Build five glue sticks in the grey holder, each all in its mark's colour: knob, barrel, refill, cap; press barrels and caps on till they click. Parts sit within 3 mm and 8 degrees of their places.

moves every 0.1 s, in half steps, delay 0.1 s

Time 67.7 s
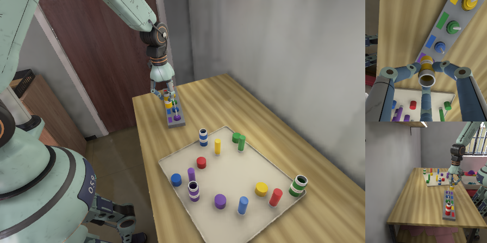C540 R471609415500600499599500513025t500481646i518511646m482511646e434484367

R503484603
R503486601i487492494
R503492601i488493494
R502502592t500511495i486492493m512493494
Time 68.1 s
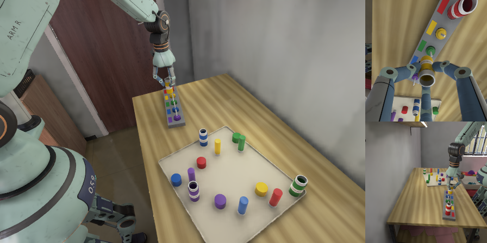C540 R472605438500600499599500513025t500481647i518510646m482511646e434493378

R503512563t500513494i484491492m514492493
R501520532t500514494i483490491m516491492
R502516513t500512495i485491493m513492494
R501508504t500509496i488492494m511493495
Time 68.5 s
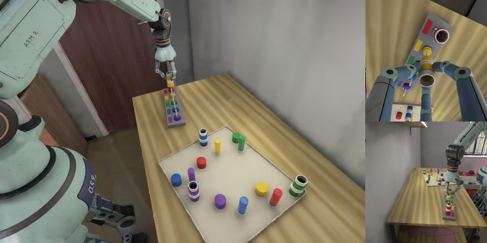C540 R472606452500600499599500513025t500481646i518511646m482511646e434504386

R499504502
hold
hold
hold
